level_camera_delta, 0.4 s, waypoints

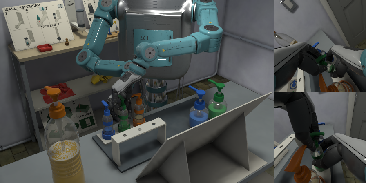R -67 629 945, 31 62 -72, -93 4 -36, 31, tips 15 23 124, 23 68 125, 7 70 125. L -66 574 943, 0 100 -1, 81 0 59, 14, tips 16 -31 124, 23 -60 125, 6 -60 125. Base. Camera 707, -1 48 88, 100 2 0

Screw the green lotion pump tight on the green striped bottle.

R500499500500500500485t503530491i498486496m499486495 L501500499500500500486t503471489i498515494m499514493 B500500500
